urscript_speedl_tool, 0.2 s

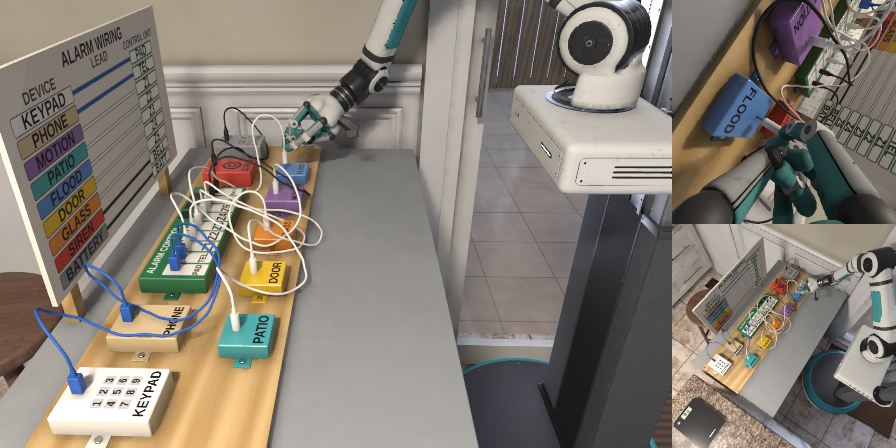R -115 448 1156, -75 53 -39, -65 -68 33, 17, tips 0 32 88, 5 -4 143, -6 -10 126, -5 4 143, 18 4 103. Base. Camera 1377, -1 49 87, 100 1 0

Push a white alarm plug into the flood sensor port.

speedl(in_tool([-0.008, -0.007, 0.007, 0.00, 0.00, 0.00]), a=5)
rq_move(220)
set_thumb([0.000, 0.000, 0.000])
set_index([0.000, 0.000, 0.000])
set_middle([0.000, 0.000, 0.000])
set_ring([0.000, 0.000, 0.000])
set_little([0.000, 0.000, 0.000])
set_base([0.000, 0.000, 0.00])
